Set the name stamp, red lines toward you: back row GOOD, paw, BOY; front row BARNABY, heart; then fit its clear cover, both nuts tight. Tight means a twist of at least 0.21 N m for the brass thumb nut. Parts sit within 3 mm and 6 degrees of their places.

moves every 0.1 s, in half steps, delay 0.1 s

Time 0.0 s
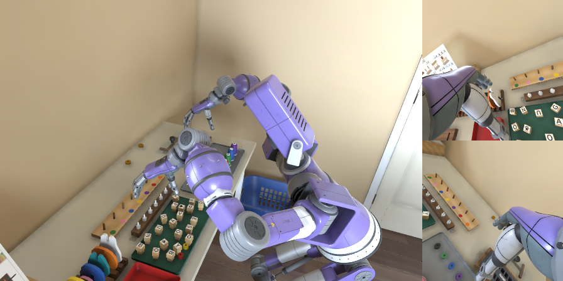C529 R498659570500600500400500496096t515488623i521606624m504606625r487607622e587628606 L471656449500600500600500504096t515512623i521394624m504394625r487393622e532640391

hold
Lm500502500
Li498500500m500519499r500511501
Li496500500m500544485r500542494
Li495500500m501555462r502563467
Lm502541456r503551448
Li498500500m502518469r503523456
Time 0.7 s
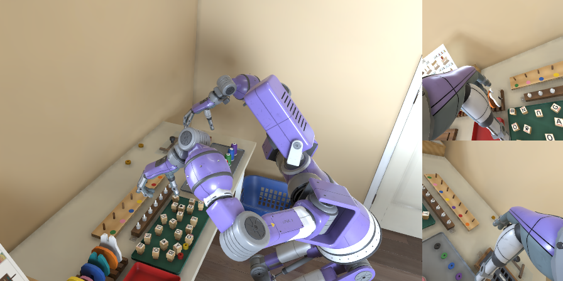C529 R498659570500600500400500496096t515488623i521606624m504606625r487607622e587628606 L471656449500600500600500504076t515512623i517395624m505447599r488450603e532640391

Lm501504487
Lm500501494r500500492
Lm500500496r500500496
R500496500 L500496500m500500497
R500488500e499492503 L500486500e494504506
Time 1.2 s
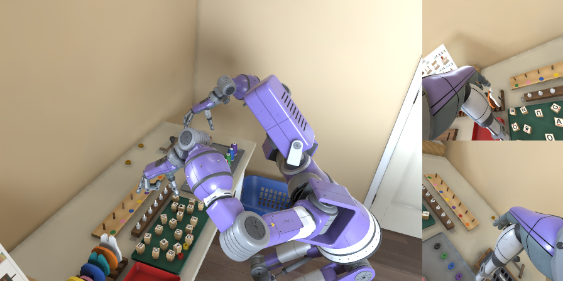C529 R498659570500600500400500496096t515488623i521606624m504606625r487607622e587628606 L471656449500600500600500504072t515512623i515394624m506457575r490460567e532640391

R502476499e499482503 L503474501e492500510
R501464502e501468502 L501464502e493490511
R501456502500500500500e502458499 L500456500e494480513
R500446500e502450496 L500446500e495474515
R502448499e502452496 L500448500e497472514
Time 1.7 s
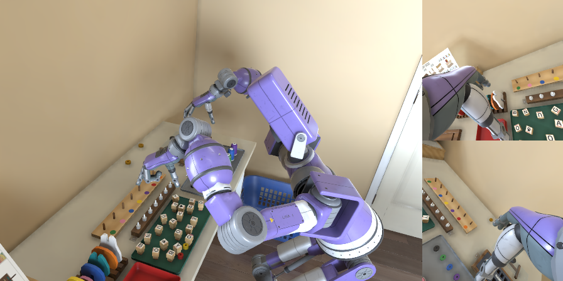C529 R498651570500600500400500496096t515488623i521606624m504606625r487607622e587622606 L471647449500600500600500504072t515512623i515394624m506456575r490460567e530638394

R500452500e503454498 L500454500e497472511
R500456500e503456498 L500458500499500503500e500470507
R500460500e503458498 L500460500e501470506
R500462500e503460498 L500460500e500470507
R500462500e502462499 L500462500e501470509
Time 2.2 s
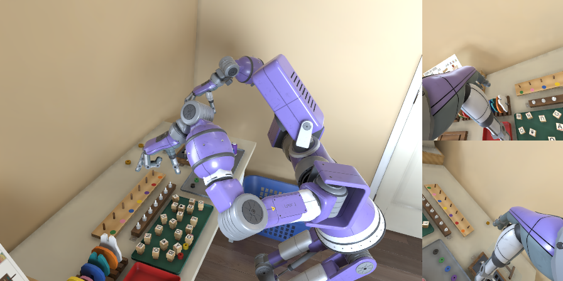C529 R498638570500600500400500496096t515488623i521606624m504606625r487607622e587610605 L471635449499600500600501504072t515512623i515394624m506456575r490460567e530630396

R500462500e503460501 L500462500e501470509
R500460500501500502500e504456500 L500460500e501466509
R500456500e503452498 L501456502e501462509
R500456500e503452498 L500456500e501464509
R500454500e503450498 L500454500e502464511
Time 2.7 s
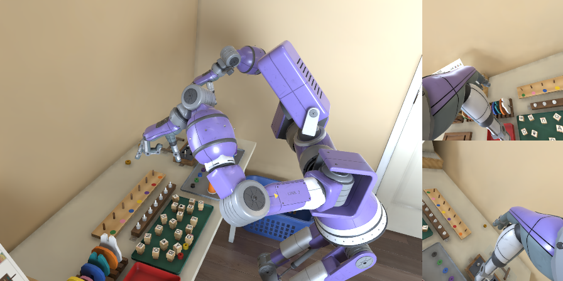C529 R498627570499600500400499496096t515488623i521606624m504606625r487607622e588598605 L471624449499600500600501504072t515512623i515394624m506456575r490460567e530621399

R500452500e503448498 L500452500e503460510
R500454500e503448498 L500454500e503460510
R500456500e505448497 L500458500e505462509
R500458500e505448497 L500460500e504466511
R498464501e503450498 L500466500e506470510
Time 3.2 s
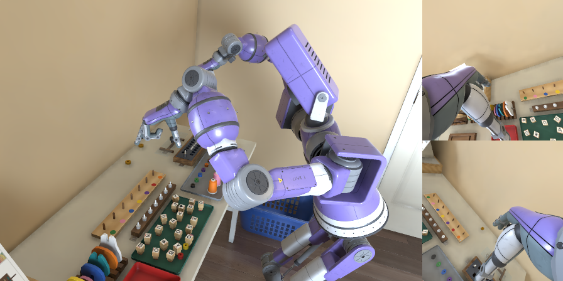C529 R498615570499600500400499496096t515488623i521606624m504606625r487607622e589585604 L471612449499600500600501504072t515512623i515394624m506456575r490460567e531611401

R497474499e502452499 L498474501499500498500e508474509
R497490499499500498500e500468500 L497490499e503490510
R497500499e497488499 L497502499501500497500e499506510
Re498502501
hold
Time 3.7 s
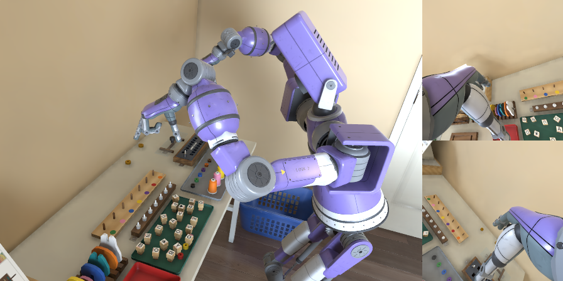C529 R498612570500600500400500496096t515488623i521606624m504606625r487607622e589575603 L471609449501600500600499504072t515512623i515394624m506456575r490460567e532607404

hold
hold
B500499499
B502497494
B505493485
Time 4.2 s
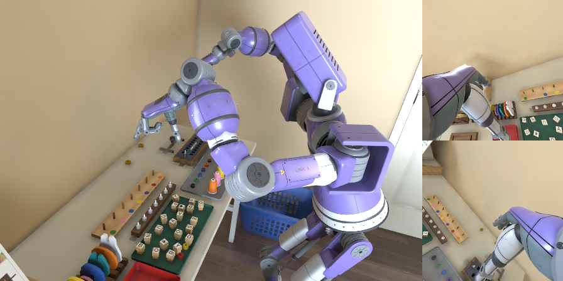C529 R498611571500600500400500496096t515488623i521606624m504606625r487607622e589576604 L471608449500600500600500504072t515512623i515394624m506456575r490460567e532607404

B509488474
B512482463
B515478455
B518473446
B519470439
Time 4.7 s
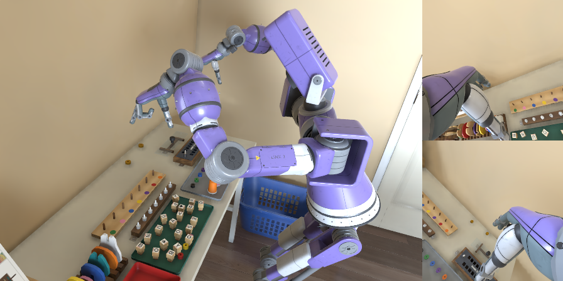C529 R503611592500600500400500508096t515488623i521606624m504606625r487607622e596576613 L462608475500600500600500492072t515512623i515394624m506456575r490460567e519607420

B521466431
B523464428
B524462423
B525460419
B525458416
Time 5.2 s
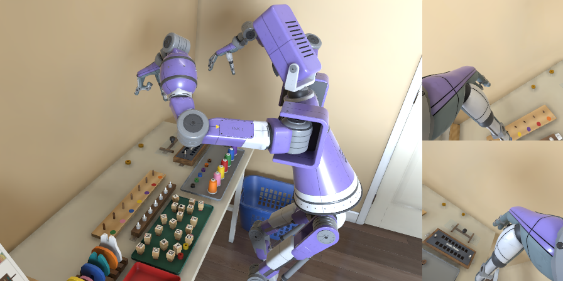C529 R522611636500600500406500533096t515488623i521606624m504606625r487607622e617576631 L452608533500600500594500466072t515512623i515394624m506456575r490460567e494607463

B525459418
B525459417
B525461420
B524462422
B523464426
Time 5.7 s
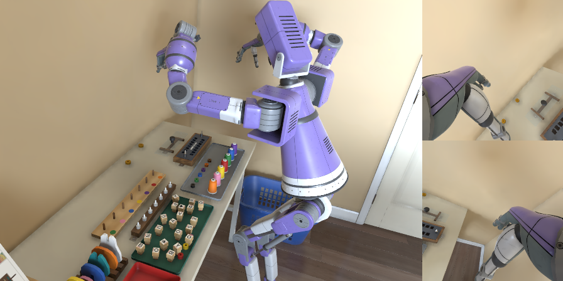C529 R558611678499600500420500560096t515488623i521606624m504606625r487607622e647576645 L461608600500600500580499440072t515512623i515394624m506456575r490460567e481607521

B520467435
B519470441
B517474448
B514479456
B511484466
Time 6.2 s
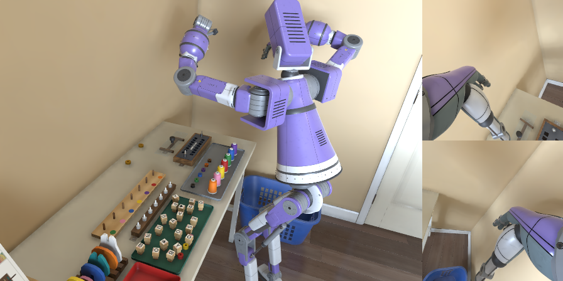C529 R592611702499600500435500576096t515488623i521606624m504606625r487607622e673576650 L480608647500600499565500424072t515512623i515394624m506456575r490460567e482607569

B508489476
B505494486
hold
hold
hold
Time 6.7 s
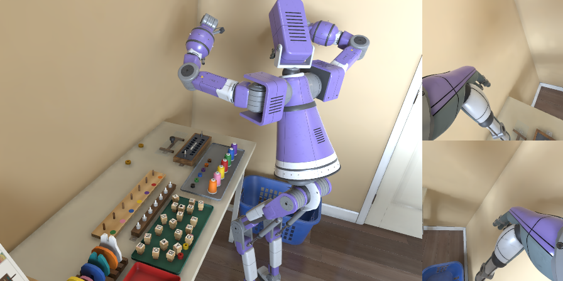C529 R602611706500600500440500580096t515488623i521606624m504606625r487607622e682576650 L487608659500600500560500420072t515512623i515394624m506456575r490460567e485607584

hold
hold
hold
hold
hold
L499534479500502500500t500496501i500504501e480510463
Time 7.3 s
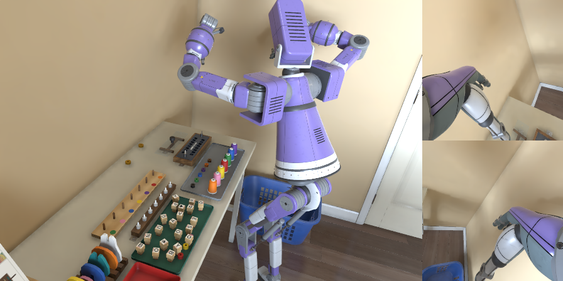C529 R602611706500600500439500580096t515488623i521606624m504606625r487607622e682575650 L487608659500600500560500420072t515512623i515394624m506456575r490460567e485607583

L499568456501506502500t500490501i500509501e461522423
L497586418500512500500t500489501i500512501e453540391
L497586390499516498500t500487500i500513500e460554370
L499582377501518497500t500488500i500513500e472552356
L499584374499520498500t500487500i500513500
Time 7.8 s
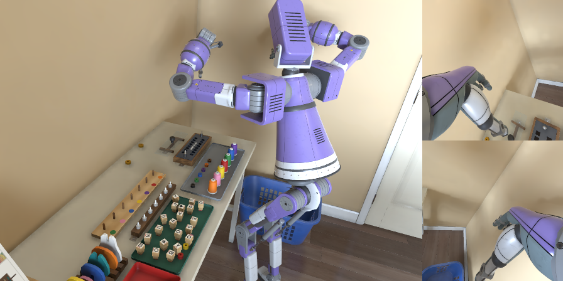C529 R602611706500600500439500580096t515488623i521606624m504606625r487607622e682576650 L487624644499600500554500416052t515500624i515408625m506456575r490460567e477615563

L499584374499520498500t500486500i500513500
L498584375500518500500t500494500i500505500m500500499r500500499
L498584375500518500500t501483498i501516498m500500497r500500498
L499584374497518499500t500499500i500502500m500500499r500499500
L500582376497518499500m500500501
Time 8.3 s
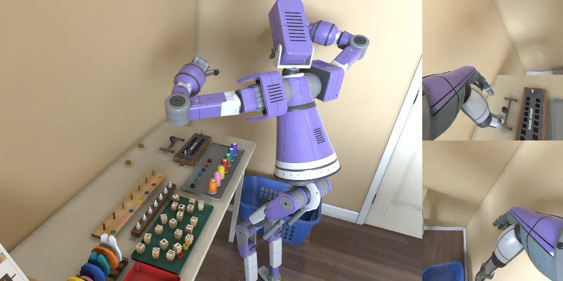C529 R602611706500600500439500580096t515488623i521606624m504606625r487607622e682576650 L487646612499600501539501408026t516482624i516425625m506456573r490460566e480618518

L499584374499520498500t499504501i499495501r500500501
L498582375502520499500
L497580378502518499500e583402443
L498574387500516500500e560436469
L497570394499514498500e545462478
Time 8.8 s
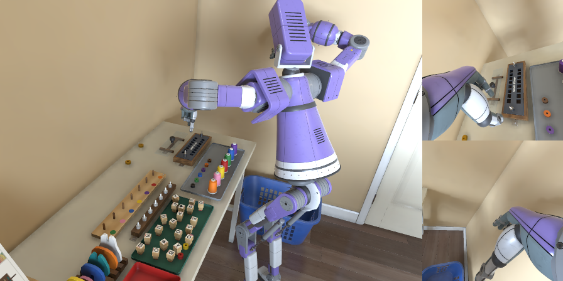C529 R602611706500600500439500580096t515488623i521606624m504606625r487607622e682576650 L487668580500600500523500403026t515482625i515425625m506456574r490460566e502589489

L495568398500514500500e541502466
L496570395498516501500e552542446
L498572392498518501500
L501578385500518500500
L502576378500520500500
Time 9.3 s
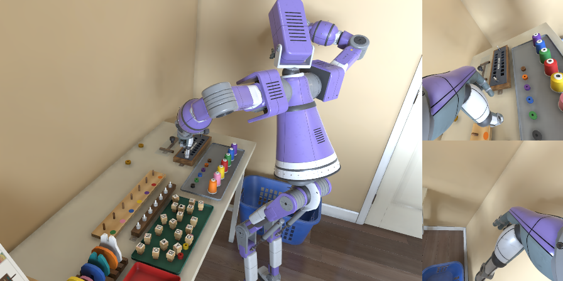C529 R602611706500600500439500580096t515488623i521606624m504606625r487607622e682576650 L486686552500600500511500401026t515482625i515425625m506456574r490460566e515592478

L502552378500520500500
L500526376497520499500
L499508374497520499500
L499502374498520501500
L498500375500520500500
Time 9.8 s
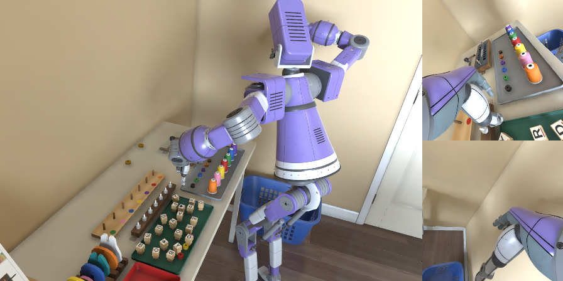C529 R602611706500600500439500580096t515488623i521606624m504606625r487607622e682576650 L487697520500600500494500400026t515482625i515425625m506456574r490460566e533605469

L499500377497520499500
L498500375497520499500
L497500378498518501500
L497500374498518501500
L497504378497518499500
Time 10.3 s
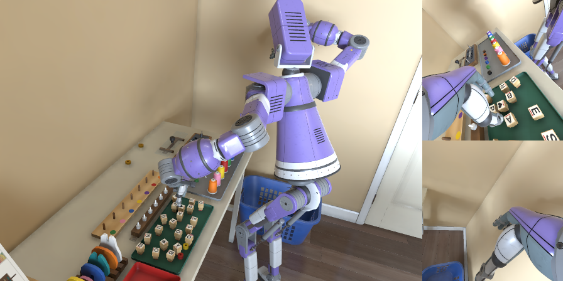C529 R602611706500600500439500580096t515488623i521606624m504606625r487607622e682576650 L487697488500600501477501403026t515482625i515425625m506456574r490460566e538610467

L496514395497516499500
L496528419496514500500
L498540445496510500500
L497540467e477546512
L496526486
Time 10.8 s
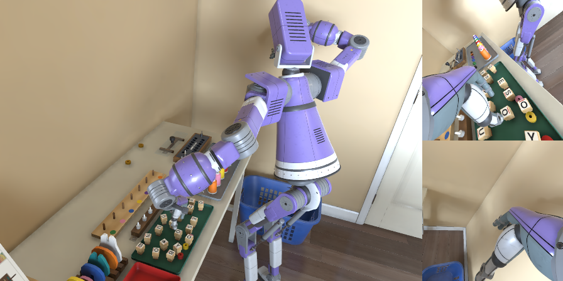C529 R602611706500600500439500580096t515488623i521606624m504606625r487607622e682576650 L487703464500600501466501406026t515482625i515425625m506456574r490460566e531619470

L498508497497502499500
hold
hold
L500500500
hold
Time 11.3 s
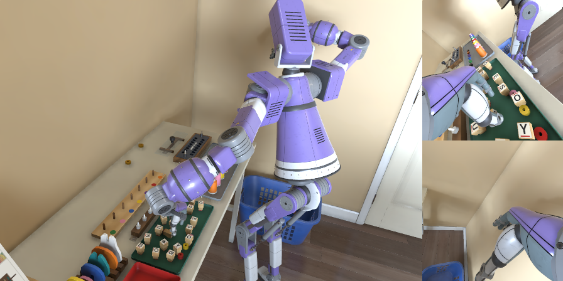C529 R602611706500600500439500580096t515488623i521606624m504606625r487607622e682575650 L487706463500600500464500407026t515482625i515425625m506456574r490460566e529623471

L496496509500504500500
L481484542500522500500
L471478569500536500500
L474484565500534500500
L482498544500522500500
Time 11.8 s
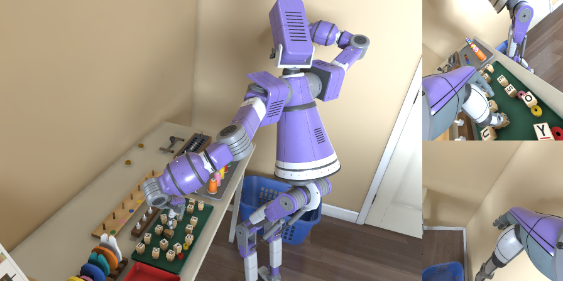C529 R602611706500600500439500580096t515488623i521606624m504606625r487607622e682575650 L483703470500600500452500412026t515482625i515425625m506456574r490460566e527620471

L491514520500510500500
L497524507
L500518500
hold
hold
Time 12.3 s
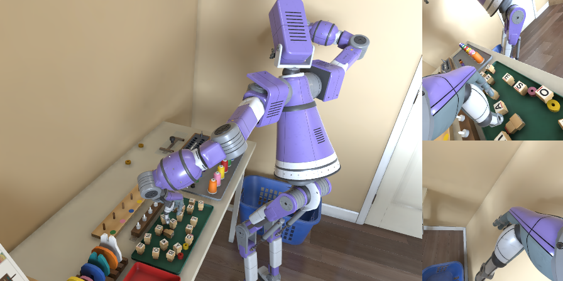C529 R602611706500600500439500580096t515488623i521606624m504606625r487607622e682575650 L481706476500600500443500418026t515482625i515425625m506456574r490460566e523621473

L500514500t500497500i500501500
L500526500t500493500i500505500
L499530498
L500524500t500494500i500505500
L500514500t500495500i500505500
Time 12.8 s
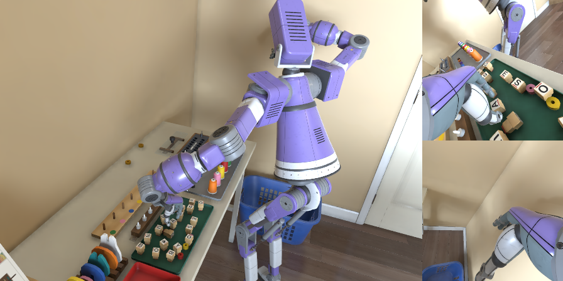C529 R602611706500600500439500580096t515488623i521606624m504606625r487607622e682575650 L481710476500600500443500418019t515476625i515428625m506456574r490460566e522624474

Lt500495500i500505500
Lt500495500i500505500
Lt500495500i500505500
Lt500495500i500505500
Lt500497499i500503499
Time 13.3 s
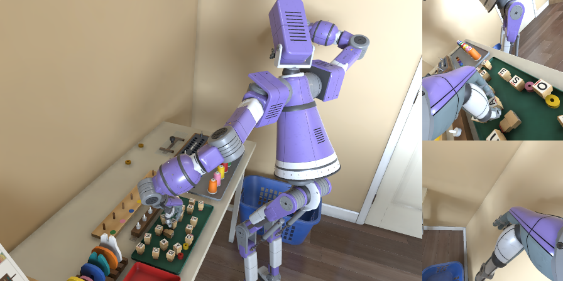C529 R602611706500600500439500580096t515488623i521606624m504606625r487607622e682575650 L481712475500600500443500418009t515470625i515435626m506456574r490460566e522625474

Lt501491497i501509497m500500498r500500498
Lt501484495i502515495m500500497r500500497
Lt501483494i502517494m500500497
Lt502483494m500500497r500500497
L500496500t502483494m500500497r500500497
L500472500i503517495m500500497
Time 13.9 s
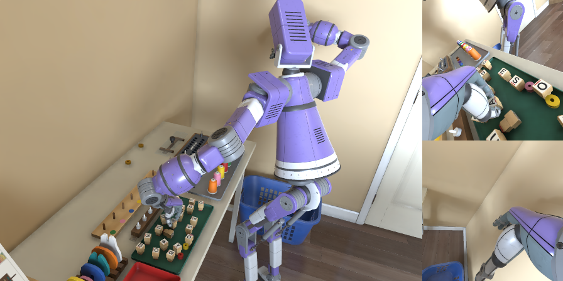C529 R602611706500600500439500580096t515488623i521606624m504606625r487607622e682575650 L481712476500600500443500418006t515468624i515436625m506456571r490460562e522625474

L501446502m500500497r500500497
L502424520
L505416544502498499500m500500497r500499497
L507434578502494499500
L510460606502492499500m500500497r500499498
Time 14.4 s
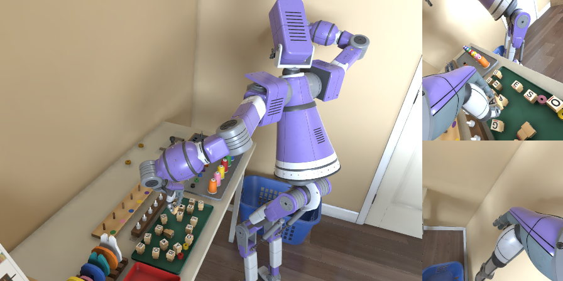C529 R602611706500600500439500580096t515488623i521606624m504606625r487607622e682575650 L481696482500600500444500417006t515467624i516436626m506456566r490459558e527616471

L511484619500492500500
L512496621500492500500t501484495m500499498r499499499
L512500626502492499500
L512500626502492499500
L511500624503492501500i502517494r500499499
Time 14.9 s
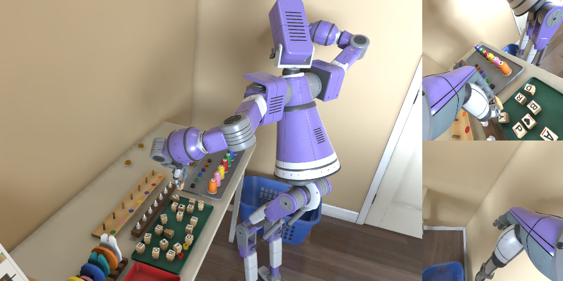C529 R602611706500600500439500580096t515488623i521606624m504606625r487607622e682575650 L484692513500600499450499414007t515468624i516436626m506455563r490458556e529611470

L512502621503492501500e464508514
L512502626503492501500e454510521
L510500622502492499500e444506527
L511500624502492499500e433504536
L511500624503492501500e426500544
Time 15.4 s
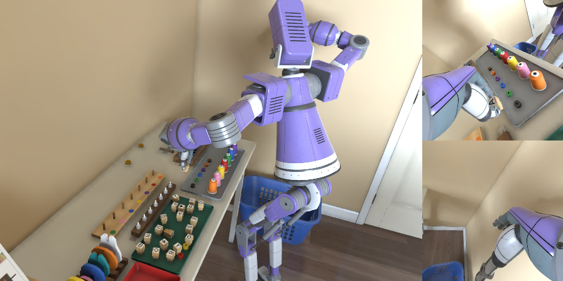C529 R602611706500600500439500580096t515488623i521606624m504606625r487607622e682576650 L487692544500600499456500410007t515468624i515437625m506455563r490457556e518612474

L510500622501492502500e422502553
L510500622500492500500e420504562
L512500626502492499500
L511500624503492501500
L511498624501492502500
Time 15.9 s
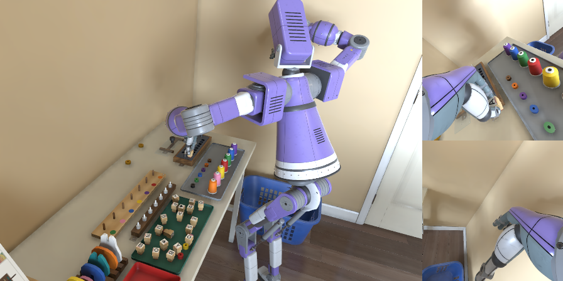C529 R602611706500600500439500580096t515488623i521606624m504606625r487607622e682576650 L490692576501600500462500407007t515468624i515437625m506455563r490457556e497612489

L510502618501492502500
L509518609501492502500
L507532589
L504532558502496499500
L501526532
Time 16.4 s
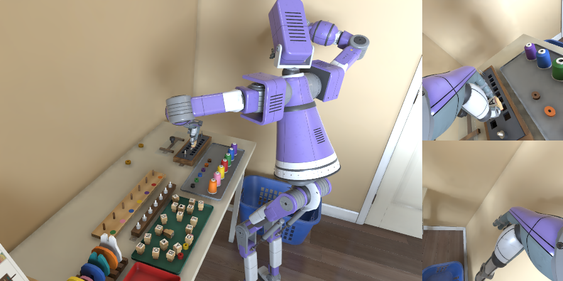C529 R602611706500600500439500580096t515488623i521606624m504606625r487607622e682575650 L492696603500600500467500406007t515468624i515437625m506455563r490457556e481615513

L498536513501498502500e490504527
L499548503
L500534500
L499514498
hold
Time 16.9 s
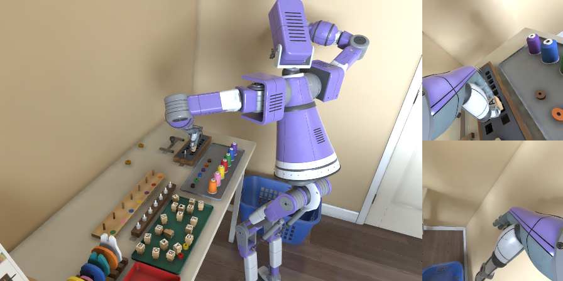C529 R602611706500600500439500580096t515488623i521606624m504606625r487607622e682576650 L492705606500600500468500405007t515468624i515437625m506455563r490457556e478617522

hold
hold
L500502500
L502506499500498500500
L502508499
L500510500
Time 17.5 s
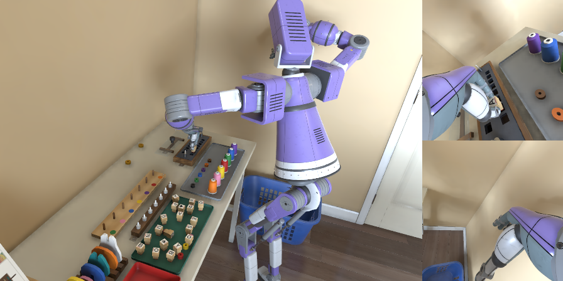C529 R602611706500600500439500580096t515488623i521606624m504606625r487607622e682576650 L492705606500600500469500405007t515468624i515437625m506455563r490457556e478617522

L500510500
L500510500
L500510500
L500512500
L500512500
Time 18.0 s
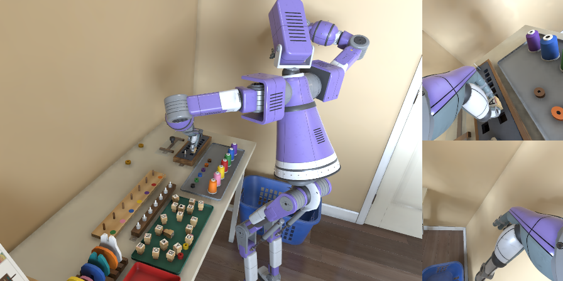C529 R602611706500600500439500580096t515488623i521606624m504606625r487607622e682576650 L492708606500600500469500405007t515468624i515437625m506455563r490457556e478618523

L500510500
L500510500
L500510500
hold
L500502500
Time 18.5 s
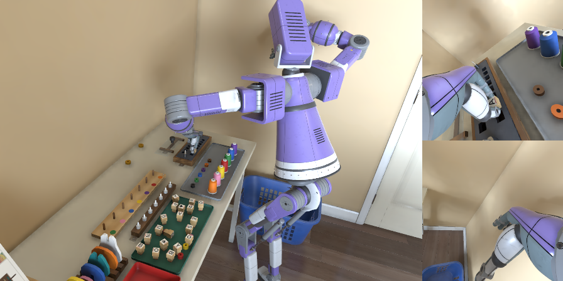C529 R602611706500600500439500580096t515488623i521606624m504606625r487607622e682576650 L492711606500600500469500405007t515468624i515437625m506455563r490457556e478619524

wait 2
L500502500t501491498i502509498
Lt501500500i500501500
Lt500501500i500499500
Lt500501500i500498500
L500500500t500502500i500498500
L500494500t500502500i500498500
L500484500t500509500i500492500m500502503r500501504
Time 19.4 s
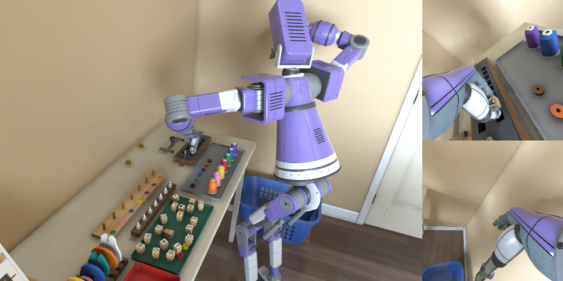C529 R602611706500600500439500580096t515488623i521606624m504606625r487607622e682576650 L492711606500600500469500405011t515471625i515434626m506455563r490457556e478619524

L501470497t500510500i500492500m500502507r500501505
L500442481m500502507r500501506
L499424456i500497500m500500506r500501505
L502444417499502498500m500499505r500501505
L503478389499504498500r500501504
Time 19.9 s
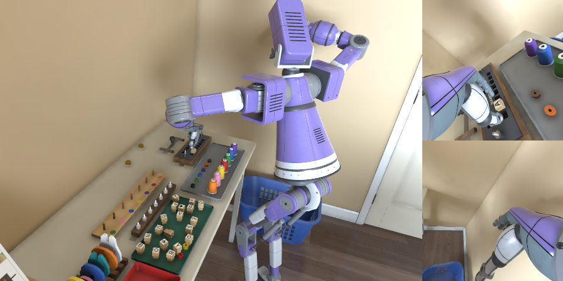C529 R602611706500600500439500580096t515488623i521606624m504606625r487607622e682576650 L492698600499600501469500405024t515481625i515425626m506457571r490459563e480616515

L504498374
L504502374500504500500e576486394
L504502374e588488401
L505502371499504498500e594490411
L505500371e598490423
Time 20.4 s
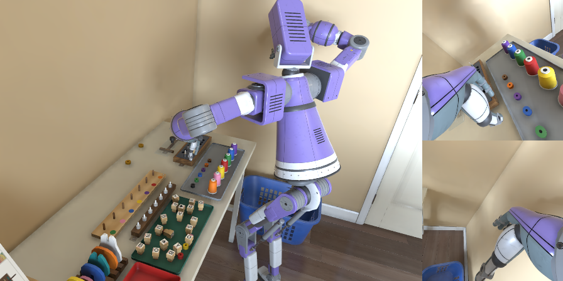C529 R602611706500600500439500580096t515488623i521606624m504606625r487607622e682576650 L494697567500600501467500406025t515481625i515425626m506456574r490460566e499612487

L503502372497504499500e600492433
L503502372498504501500
L503502372500504500500
L502502371500504500500
L501500373497504499500
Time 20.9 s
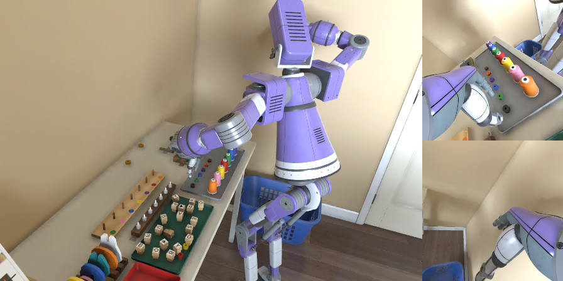C529 R602611706500600500439500580096t515488623i521606624m504606625r487607622e682575650 L495697534500600501464501407025t515481625i515425626m506456574r490460566e525610471

L501500373497504499500
L501502373497504499500
L501502373
L502502375498504501500e520488498
L501500373e504486500
